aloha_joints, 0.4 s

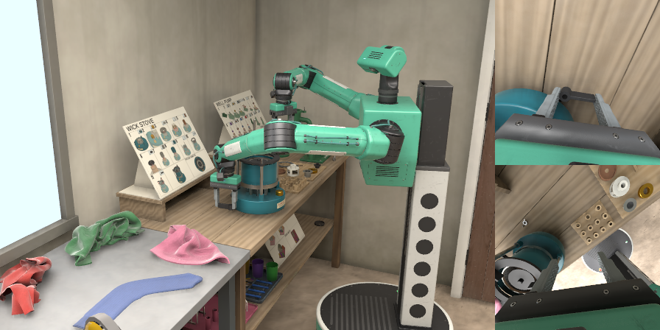R joints 112 34 -90 115 -68 93 127, 463 -92 1050, 0 0 -100, -71 -71 0, 71. L joints 102 32 -119 88 101 -68 -49, 653 190 818, 1 0 -100, 98 -19 1, 60. Torso joints 542. Base. Camera 256 2037 1570, 16 -94 -30, -99 -17 0
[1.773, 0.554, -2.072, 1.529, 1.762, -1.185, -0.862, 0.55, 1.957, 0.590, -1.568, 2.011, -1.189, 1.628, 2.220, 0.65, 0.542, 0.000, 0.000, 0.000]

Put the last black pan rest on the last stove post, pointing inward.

[1.908, 0.584, -2.011, 1.571, 1.850, -1.330, -0.927, 0.46, 1.957, 0.590, -1.569, 2.012, -1.190, 1.627, 2.221, 0.65, 0.543, 0.000, 0.000, 0.000]
